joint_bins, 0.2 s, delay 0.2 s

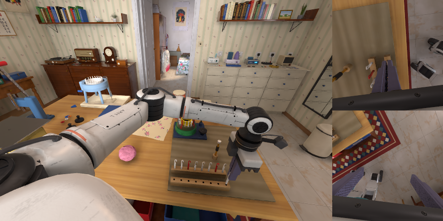R joints 130 46 -101 93 -62 106 -132, 433 -251 383, 0 0 -100, 0 -100 0, 128. L joints 85 23 -91 81 86 -86 7, 518 103 100, 0 0 -100, -77 -64 0, 3. Torso joints 381. Base. Head 46 32. Camera 133 64 572, 59 61 -52, 72 -70 0

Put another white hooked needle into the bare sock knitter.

128 128 128 128 128 128 128 255 137 157 131 157 136 120 128 0 129 128 128 128 128 128
